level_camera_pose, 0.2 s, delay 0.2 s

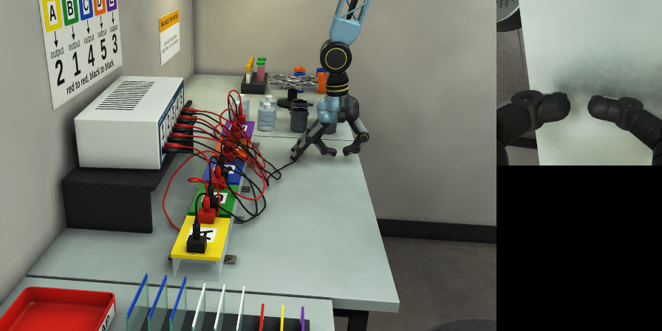R 269 531 1335, 13 99 -1, -98 13 12, 15, tips 0 -20 158, 30 126 156, 0 18 160, -30 125 157. Base. Camera 550, 1 39 92, 100 -2 0
R567633584513599499402513512015t500500500i500500500m500500500r500500500 B500500500

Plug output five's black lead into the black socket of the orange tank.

R572630581513599499402513512015i500498501r500500501
